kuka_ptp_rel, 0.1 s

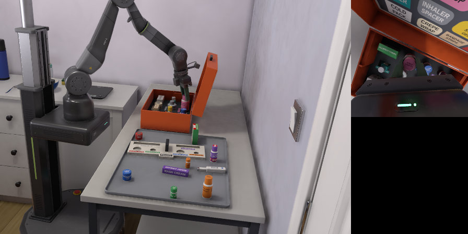R joints -32 35 91 2 39 -6, 539 223 948, 21 16 -96, 59 -81 0, 32. Torso joints 457. Camera 800 -1412 1511, -17 91 -38, 98 21 6

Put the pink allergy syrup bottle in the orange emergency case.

PTP_REL {A1 -0.01, A2 0.36, A3 0.13, A4 0.02, A5 -0.49, A6 -0.01}
GRIP(28.1)
